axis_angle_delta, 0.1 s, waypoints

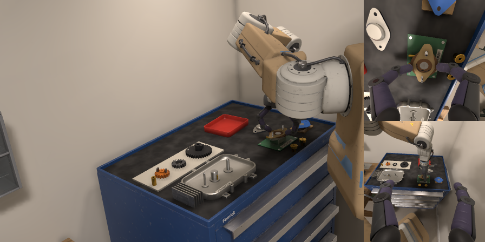R 313 56 325, 57 65 -50, 75 -66 0, 126, tips 0 -74 146, 0 74 147. L 480 248 30, 0 0 -100, -53 -85 0, 45, tips 0 31 130, 0 -31 130. Base. Camera -777 462 634, 92 6 -39, 3 -99 -10

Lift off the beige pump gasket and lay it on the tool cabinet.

right position: 0.0 0.1 0.0
left position: 0.0 0.0 -0.1; rotation: 0.39 0.25 -0.89 0.4; gripper: 4.4; thumb: 0.0 -0.3 0.0; index: 0.0 0.2 0.1
base: 0.0 0.1 0.0
